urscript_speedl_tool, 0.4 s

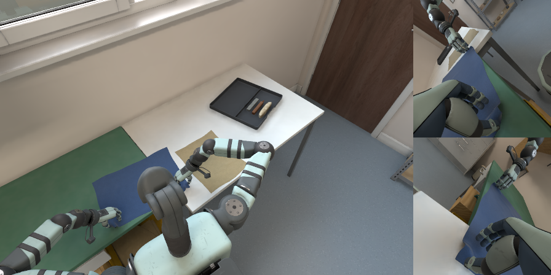R -118 1070 623, -1 100 1, -92 0 -38, 32, tips 13 17 105, 18 62 106, 3 61 106, -11 61 103. L -414 1067 431, 0 100 1, -73 0 -68, 31, tips 12 -17 105, 17 -61 107, 4 -61 106, -11 -61 103. Base. Camera 1875, -1 76 65, 100 1 0

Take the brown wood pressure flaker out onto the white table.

speedl(in_tool([-0.001, -0.017, -0.023, 0.00, 0.00, 0.00]), a=5) # right
rq_move(125) # right
set_thumb([0.000, 0.003, 0.001]) # right
set_index([0.000, -0.003, 0.001]) # right
set_middle([-0.001, 0.005, 0.000]) # right
set_ring([0.001, 0.007, -0.002]) # right
speedl(in_tool([-0.001, 0.017, -0.023, 0.00, 0.00, 0.00]), a=5) # left
rq_move(127) # left
set_thumb([-0.002, -0.004, 0.002]) # left
set_index([0.000, 0.000, 0.000]) # left
set_middle([-0.002, -0.009, 0.002]) # left
set_ring([-0.001, -0.007, -0.002]) # left
set_base([0.000, 0.000, 0.000])
